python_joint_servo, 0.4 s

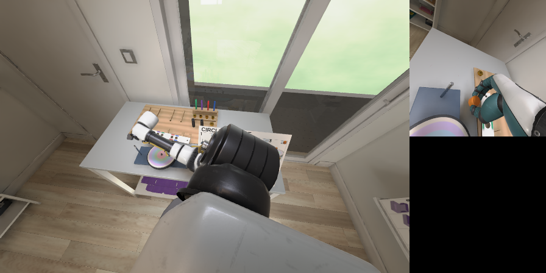R joints 16 19 84 12 -65 10, 530 -375 895, 0 0 -100, 98 -19 0, 17, tips 16 30 124, 24 62 125, 6 61 125, -10 42 56, -22 42 51. Torso joints 455. Base. Head -67 53. Camera 18 -72 1549, 23 -55 -80, -92 -39 0
arm.servo_j([0.283, 0.326, 1.474, 0.211, -1.126, 0.179])
arm.gripper.move(0.017)
arm.move_thumb(0.016, 0.030, 0.124)
arm.move_index(0.024, 0.062, 0.125)
arm.move_middle(0.006, 0.061, 0.125)
arm.move_ring(-0.010, 0.042, 0.056)
arm.move_little(-0.022, 0.042, 0.051)
torso.move(0.455)
base.move(0.000, 0.000, 0.000)
head.move(-1.170, 0.926)

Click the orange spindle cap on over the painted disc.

arm.servo_j([0.284, 0.325, 1.474, 0.209, -1.127, 0.179])
arm.gripper.move(0.002)
arm.move_thumb(0.019, 0.059, 0.111)
arm.move_index(0.021, 0.046, 0.119)
arm.move_middle(0.005, 0.046, 0.118)
arm.move_little(-0.021, 0.041, 0.052)
base.move(-0.070, -0.026, 0.065)
head.move(-1.169, 0.926)
